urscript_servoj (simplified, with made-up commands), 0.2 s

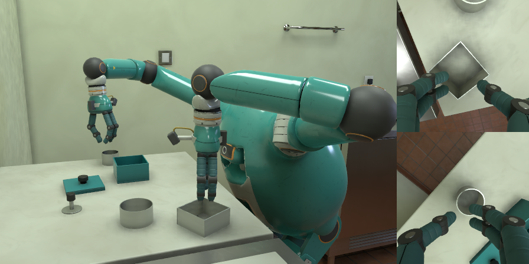R joints 134 76 -91 94 -63 92 93, 520 -230 88, -6 7 -100, -68 73 10, 18, tips 0 -19 145, 12 17 146, -12 17 146. L joints 133 103 -82 130 -64 94 -55, 370 295 82, 1 -2 -100, -36 -93 1, 42, tips 0 30 146, 12 -29 147, -12 -29 147. Torso joints 371. Base. Camera 661 956 375, -37 -90 -22, -93 38 1
right: servoj([2.3449, 1.3188, -1.5846, 1.6326, -1.1029, 1.6131, 1.6253])
right: rq_move(218)
right: set_thumb([0.000, -0.019, 0.145])
right: set_index([0.012, 0.017, 0.146])
right: set_middle([-0.012, 0.017, 0.146])
left: servoj([2.3207, 1.8062, -1.4364, 2.2622, -1.1186, 1.6412, -0.9667])
left: rq_move(171)
left: set_thumb([0.000, 0.030, 0.146])
left: set_index([0.012, -0.029, 0.147])
left: set_middle([-0.012, -0.029, 0.147])
set_torso([0.371])
set_base([0.000, 0.000, 0.0000])

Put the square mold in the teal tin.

right: servoj([2.3453, 1.3188, -1.5845, 1.6327, -1.1027, 1.6129, 1.6264])
right: set_thumb([0.000, -0.018, 0.145])
left: servoj([2.2999, 1.8053, -1.4453, 2.2618, -1.1356, 1.6236, -0.9756])
left: rq_move(170)
